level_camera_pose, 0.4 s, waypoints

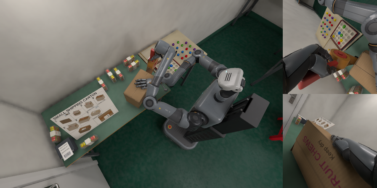R 10 1046 510, -47 88 -3, -88 -47 -3, 27, tips 52 105 74, 33 144 95, 6 153 101, -22 145 96. L 71 832 664, -57 82 9, -62 -35 -70, 17, tips 21 -29 124, 25 -65 124, 6 -60 122, -13 -51 116. Base. Camera 1968, -2 92 40, 100 2 0
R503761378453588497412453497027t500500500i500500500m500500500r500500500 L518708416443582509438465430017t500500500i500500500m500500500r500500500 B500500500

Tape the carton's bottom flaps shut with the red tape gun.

R503764378455589498411455497025t501499500i499497504m500498502r500501499 L518702416443582509439465429002t498465485i498521492m500510496r501506497
